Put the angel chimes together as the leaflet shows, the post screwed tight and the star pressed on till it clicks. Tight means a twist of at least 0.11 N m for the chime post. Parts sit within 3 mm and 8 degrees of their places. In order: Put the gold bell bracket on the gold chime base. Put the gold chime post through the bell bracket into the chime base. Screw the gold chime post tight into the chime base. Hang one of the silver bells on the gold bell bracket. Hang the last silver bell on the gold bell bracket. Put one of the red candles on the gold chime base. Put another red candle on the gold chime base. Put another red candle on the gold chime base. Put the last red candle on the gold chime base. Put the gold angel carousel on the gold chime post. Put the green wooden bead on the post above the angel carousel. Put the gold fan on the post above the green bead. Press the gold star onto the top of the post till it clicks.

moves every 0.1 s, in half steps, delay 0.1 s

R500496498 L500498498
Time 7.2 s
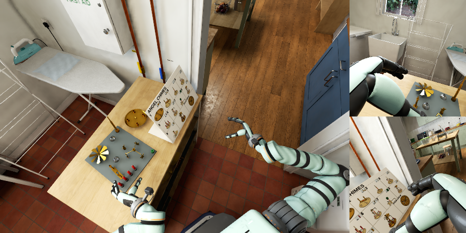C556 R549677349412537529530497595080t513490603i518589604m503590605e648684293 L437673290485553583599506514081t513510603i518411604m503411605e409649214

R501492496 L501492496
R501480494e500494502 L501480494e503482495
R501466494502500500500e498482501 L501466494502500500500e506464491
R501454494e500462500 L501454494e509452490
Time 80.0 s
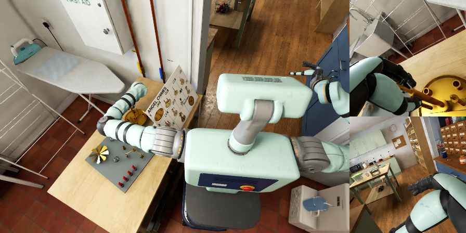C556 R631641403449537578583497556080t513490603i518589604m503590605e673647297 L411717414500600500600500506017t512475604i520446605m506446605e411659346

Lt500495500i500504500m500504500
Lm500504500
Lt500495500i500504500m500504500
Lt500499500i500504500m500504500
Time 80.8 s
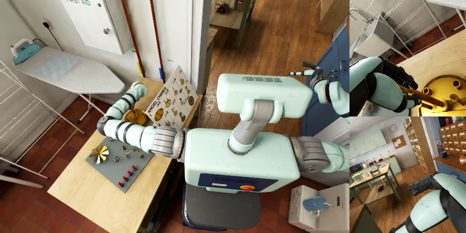C556 R631641403449537578583497556080t513490603i518589604m503590605e673647297 L411717414500600500600500505008t513473605i520452605m506453605e411659346

Lt501490497i499503498m499501498
L500496498500504500500t501492498i500502499
L500498498500538500500
L499498496500578500500t500495499
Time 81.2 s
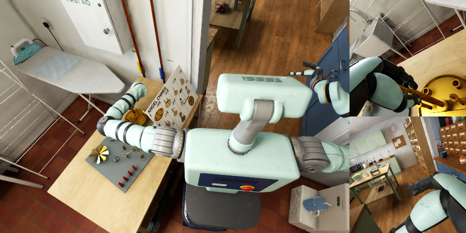C556 R631641403449537578583497556080t513490603i518589604m503590605e673647297 L412717415500600500600500500005t513471604i520452605m505453604e411659346

L499496496500598500500i499503500
L499496496500602498500t499495499
L499498498500604498500t499494498i499505499m500502500e481426450
L500498498500602500500
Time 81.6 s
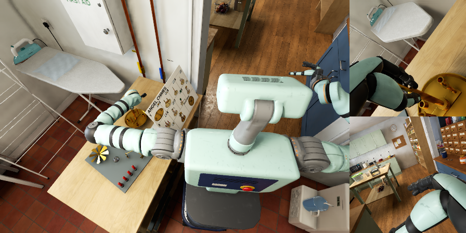C556 R630641403449537578583497556080t513490603i518589604m503590605e673647297 L412717414500600499575499434005t514470604i520451606m505454604e405650334

L500498498500594498500t498494498i499506498
L501498496500586498500
L501498496500578498500m501503499
L500498498500568498500
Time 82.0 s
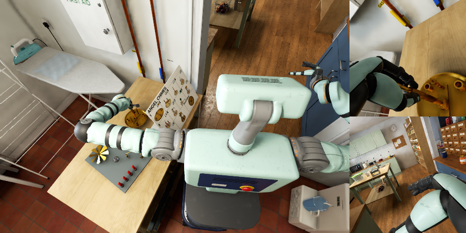C556 R630641403449537578583497556080t513490603i518589604m503590605e673648297 L411717414500600499516499401004t513469604i521451606m504453605e404636329

L500498498502560500500
L502498499502558500500e496552484
L502496499500574500500
L501496496500592498500
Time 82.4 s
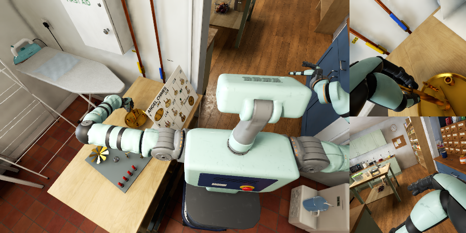C556 R630641403449537578583497556080t513490603i518589604m503590605e673647297 L411717415499600499469499405004t513470604i521452606m505453605e404639328

L503496497500600498500
L503496497500602500500
L503496497500604500500
L503496497500602500500
